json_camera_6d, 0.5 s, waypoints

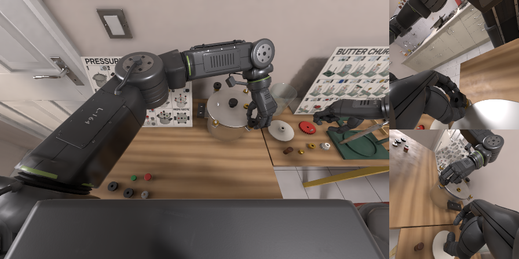R 392 -8 395, 0 53 85, -76 -55 34, 8, tips 15 25 91, 14 54 92, 5 36 62, -8 33 55, -18 33 50. L 203 -28 448, 1 53 85, -51 -73 47, 25, tips 13 -21 104, 21 -59 105, 5 -58 105, -8 -36 47, -18 -35 43. Base. Head 0 58. Camera 535, 0 -53 -85
{"right": {"position": [0.392, -0.008, 0.395], "rotation": [-0.646, 0.650, -0.401, -0.764, -0.547, 0.343], "gripper": 0.008, "thumb": [0.015, 0.025, 0.091], "index": [0.014, 0.054, 0.092], "middle": [0.005, 0.036, 0.062], "ring": [-0.008, 0.033, 0.055], "little": [-0.018, 0.033, 0.050]}, "left": {"position": [0.203, -0.028, 0.448], "rotation": [-0.861, 0.436, -0.261, -0.508, -0.725, 0.465], "gripper": 0.025, "thumb": [0.013, -0.021, 0.104], "index": [0.021, -0.059, 0.105], "middle": [0.005, -0.058, 0.105], "ring": [-0.008, -0.036, 0.047], "little": [-0.018, -0.035, 0.043]}, "base": [0.000, 0.000, 0.000], "head": [-0.001, 1.012]}

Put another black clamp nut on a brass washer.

{"right": {"position": [0.392, -0.007, 0.395], "rotation": [-0.646, 0.650, -0.401, -0.764, -0.547, 0.342], "gripper": 0.008, "thumb": [0.015, 0.025, 0.091], "index": [0.014, 0.054, 0.092], "middle": [0.005, 0.036, 0.062], "ring": [-0.009, 0.033, 0.054], "little": [-0.018, 0.033, 0.049]}, "left": {"position": [0.202, -0.027, 0.449], "rotation": [-0.862, 0.433, -0.262, -0.506, -0.728, 0.462], "gripper": 0.038, "thumb": [0.013, -0.013, 0.104], "index": [0.021, -0.066, 0.105], "middle": [0.005, -0.066, 0.105], "ring": [-0.008, -0.035, 0.048], "little": [-0.018, -0.034, 0.044]}, "base": [0.000, 0.000, 0.000], "head": [-0.001, 1.012]}
